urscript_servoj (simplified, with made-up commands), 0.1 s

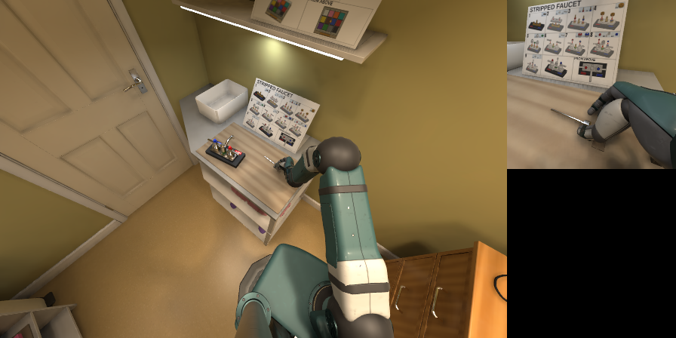R joints -38 60 104 -38 56, 533 415 22, 4 67 -74, 100 -6 0, 16, tips 16 25 125, 15 68 125, 6 44 75. Torso joints 655. Base. Head 35 57. Camera -3 213 814, 45 31 -84, 57 -82 0
servoj([-0.6619, 1.0423, 1.8227, -0.6580, 0.9814])
rq_move(212)
set_thumb([0.016, 0.025, 0.125])
set_index([0.015, 0.068, 0.125])
set_middle([0.006, 0.044, 0.075])
set_torso([0.655])
set_base([0.000, 0.000, 0.0000])
set_head([0.6072, 0.9886])

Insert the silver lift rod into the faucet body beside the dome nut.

servoj([-0.6519, 1.0490, 1.8079, -0.6497, 0.9805])
rq_move(216)
set_thumb([0.013, 0.027, 0.124])
set_index([0.015, 0.068, 0.126])
set_middle([0.006, 0.044, 0.074])
set_base([0.000, 0.000, 0.0004])
